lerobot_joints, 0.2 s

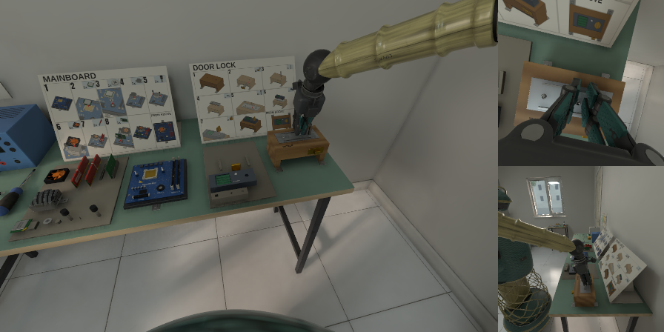R joints 131 21 43 97 120 50 37, 824 -59 913, 24 8 -97, 29 -96 0, 14. Torso joints 488. Camera 132 12 1342, 73 12 -68, 16 -99 0
{"j1.pos": 131.0, "j2.pos": 21.1, "j3.pos": 42.5, "j4.pos": 96.5, "j5.pos": 119.7, "j6.pos": 50.4, "j7.pos": 37.3, "grip.pos": 12, "t1.pos": 487.7}

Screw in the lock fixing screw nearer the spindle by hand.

{"j1.pos": 126.6, "j2.pos": 25.9, "j3.pos": 48.9, "j4.pos": 95.5, "j5.pos": 120.4, "j6.pos": 53.1, "j7.pos": 11.6, "grip.pos": 13, "t1.pos": 488.7}
